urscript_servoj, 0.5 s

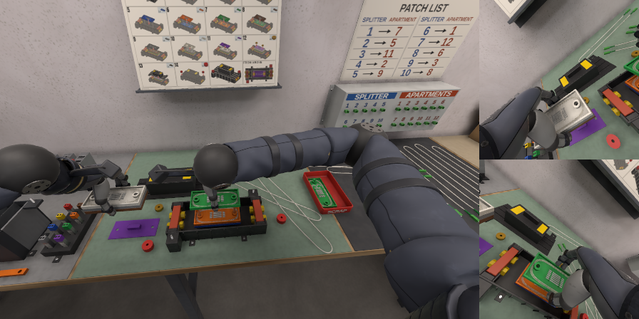R joints 88 33 -84 125 54 -103 100, 475 -89 117, 0 1 -100, 97 -25 0, 53, tips 15 13 124, 24 81 125, 7 81 125, -10 43 56, -22 41 51. L joints 90 50 -84 116 63 -73 54, 537 146 133, 0 0 -100, -96 26 0, 53, tips 15 -12 124, 24 -80 125, 6 -80 125, -10 -43 56, -22 -42 51. Torso joints 644. Base. Head -20 39. Camera 131 -30 517, 73 -27 -63, -35 -94 0
servoj([1.5297, 0.5733, -1.4667, 2.1738, 0.9504, -1.8056, 1.7520]) # right
rq_move(115) # right
set_thumb([0.015, 0.013, 0.124]) # right
set_index([0.024, 0.081, 0.125]) # right
set_middle([0.007, 0.081, 0.125]) # right
set_ring([-0.010, 0.043, 0.056]) # right
set_little([-0.022, 0.041, 0.051]) # right
servoj([1.5694, 0.8653, -1.4576, 2.0255, 1.1068, -1.2740, 0.9479]) # left
rq_move(115) # left
set_thumb([0.015, -0.012, 0.124]) # left
set_index([0.024, -0.080, 0.125]) # left
set_middle([0.006, -0.080, 0.125]) # left
set_ring([-0.010, -0.043, 0.056]) # left
set_little([-0.022, -0.042, 0.051]) # left
set_torso([0.644])
set_base([0.000, 0.000, 0.0000])
set_head([-0.3566, 0.6749])

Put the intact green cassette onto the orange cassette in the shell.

servoj([1.5632, 0.5605, -1.5617, 2.1702, 0.9411, -1.7750, 1.7991]) # right
rq_move(153) # right
set_thumb([0.016, 0.030, 0.122]) # right
set_index([0.023, 0.072, 0.124]) # right
set_middle([0.006, 0.072, 0.124]) # right
set_ring([-0.010, 0.044, 0.055]) # right
set_little([-0.021, 0.041, 0.051]) # right
servoj([1.5697, 0.8658, -1.4576, 2.0272, 1.1063, -1.2746, 0.9490]) # left
rq_move(155) # left
set_thumb([0.016, -0.030, 0.121]) # left
set_index([0.023, -0.070, 0.124]) # left
set_middle([0.006, -0.071, 0.123]) # left
set_base([0.000, 0.000, -0.0002])
